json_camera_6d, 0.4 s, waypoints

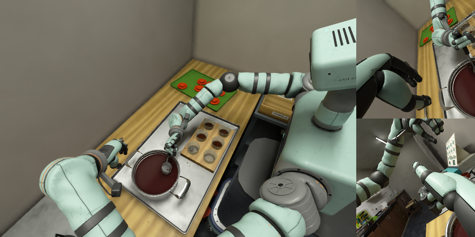R 10 140 613, 51 61 -60, -85 25 -47, 0, tips 54 80 67, 19 38 47, 4 38 45. L -172 121 513, 1 51 86, -17 85 -50, 27, tips 12 -19 105, 17 -58 105, 4 -59 105. Base. Camera 772, -2 -65 -76
{"right": {"position": [0.010, 0.140, 0.613], "rotation": [0.135, -0.746, -0.652, -0.847, 0.255, -0.467], "gripper": 0.000, "thumb": [0.054, 0.080, 0.067], "index": [0.019, 0.038, 0.047], "middle": [0.004, 0.038, 0.045]}, "left": {"position": [-0.172, 0.121, 0.513], "rotation": [0.985, 0.147, -0.094, -0.174, 0.850, -0.498], "gripper": 0.027, "thumb": [0.012, -0.019, 0.105], "index": [0.017, -0.058, 0.105], "middle": [0.004, -0.059, 0.105]}, "base": [0.000, 0.000, 0.000]}

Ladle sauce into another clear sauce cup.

{"right": {"position": [0.000, 0.163, 0.646], "rotation": [0.055, -0.770, -0.635, -0.865, 0.281, -0.416], "gripper": 0.000, "thumb": [0.054, 0.080, 0.067], "index": [0.019, 0.040, 0.047], "middle": [0.004, 0.039, 0.044]}, "left": {"position": [-0.171, 0.120, 0.513], "rotation": [0.985, 0.147, -0.093, -0.174, 0.849, -0.498], "gripper": 0.026, "thumb": [0.012, -0.020, 0.105], "index": [0.017, -0.058, 0.105], "middle": [0.004, -0.059, 0.105]}, "base": [0.000, 0.000, 0.000]}
